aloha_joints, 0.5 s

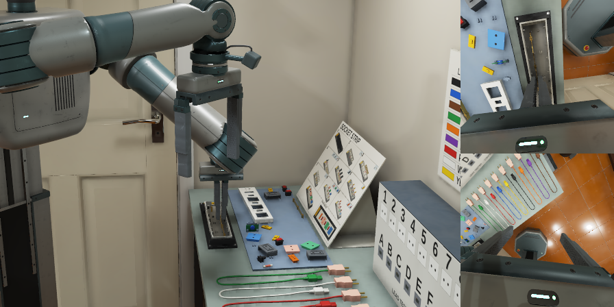R joints 100 16 -87 86 -81 97 -108, 626 -15 434, 0 0 -100, 0 -100 0, 128. L joints 61 3 122 124 -49 -84 -2, 209 534 39, 0 0 -100, -71 -71 0, 6. Torso joints 821. Base. Camera 1361 -894 803, -59 75 -30, 79 62 1
[1.062, 0.053, 2.132, 2.162, -0.856, -1.474, -0.043, 0.05, 1.746, 0.271, -1.511, 1.507, -1.410, 1.687, -1.891, 1.00, 0.821, 0.000, 0.000, 0.000]

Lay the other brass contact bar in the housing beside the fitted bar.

[1.102, 0.225, 1.996, 1.905, -1.033, -1.453, 0.095, 0.06, 1.746, 0.271, -1.510, 1.508, -1.410, 1.687, -1.890, 1.00, 0.821, 0.000, 0.000, 0.000]
